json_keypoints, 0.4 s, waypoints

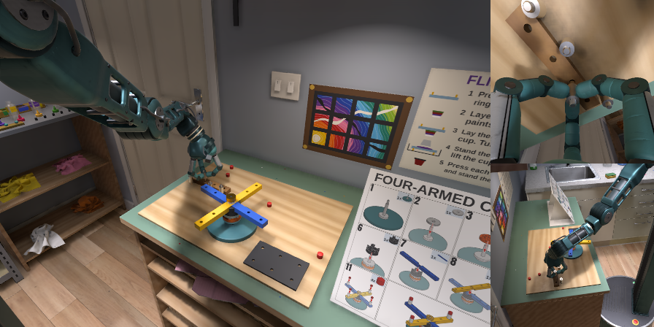R 458 356 43, 1 0 -100, -72 70 0, 10, tips 0 -13 135, 12 7 135, -11 7 135. Base. Camera 115 -361 547, 51 70 -50, 80 -59 -1
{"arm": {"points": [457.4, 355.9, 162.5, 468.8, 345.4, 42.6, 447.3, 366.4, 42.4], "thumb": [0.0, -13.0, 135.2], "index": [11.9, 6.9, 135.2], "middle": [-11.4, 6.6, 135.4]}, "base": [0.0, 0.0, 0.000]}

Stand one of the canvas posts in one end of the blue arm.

{"arm": {"points": [424.4, 286.6, 222.8, 431.8, 279.9, 102.8, 416.3, 292.6, 102.9], "thumb": [0.0, -6.8, 131.2], "index": [1.6, 1.2, 127.5], "middle": [-0.5, 0.4, 127.6]}}
